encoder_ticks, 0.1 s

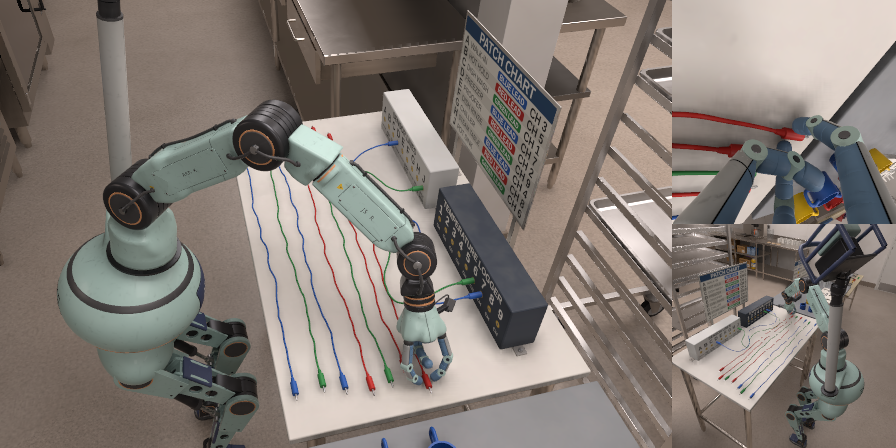R joints 35 41 79 -24 39 73, 463 -449 12, 1 -43 -90, 0 -90 43, 28, tips 0 28 103, 17 9 146, -16 10 147. Torso joints 222. Base. Camera 131 -1050 1037, 18 71 -68, 97 -24 0
2448,2514,2947,1775,2496,2876,28,0,28,103,17,9,146,-16,10,147,222,0,0,2048

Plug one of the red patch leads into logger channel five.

2448,2514,2947,1775,2496,2876,5,0,28,102,1,0,137,0,0,138,222,0,0,2048
